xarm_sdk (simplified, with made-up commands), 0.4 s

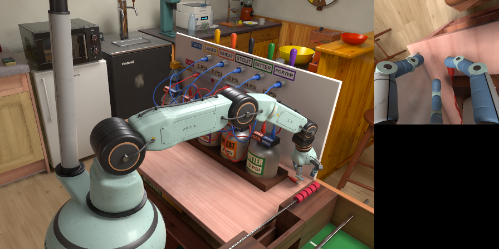R 735 -154 52, 28 -4 -96, -64 74 -22, 46, tips 0 -33 146, 21 12 146, -31 18 146. Base. Camera -332 -647 844, 57 67 -47, 77 -64 3
arm.set_servo_cartesian([735.2, -153.8, 51.5, -167.2, 10.4, -136.9])
arm.set_gripper_position(277)
arm.move_thumb(0.0, -33.3, 146.5)
arm.move_index(21.1, 12.0, 146.3)
arm.move_middle(-31.1, 17.8, 146.4)
base.move(0.0, 0.0, 0.0)

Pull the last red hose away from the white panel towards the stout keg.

arm.set_servo_cartesian([729.1, -130.4, 49.5, -173.0, 13.8, -148.6])
arm.set_gripper_position(207)
arm.move_thumb(0.0, -25.1, 146.5)
arm.move_index(20.3, 11.6, 145.8)
arm.move_middle(-22.6, 13.2, 146.0)
base.move(0.1, 0.1, 0.0)
